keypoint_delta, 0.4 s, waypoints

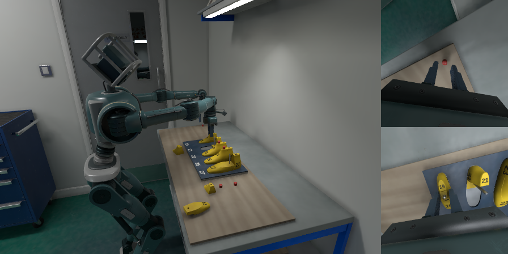R 108 507 1210, 0 100 0, 24 0 -97, 22. L 73 525 1523, 0 100 0, 89 0 -45, 31. Base. Camera 579, -1 35 94, 100 4 0

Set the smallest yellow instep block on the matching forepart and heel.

R500500500496501512502501487 L500500500 B500500500
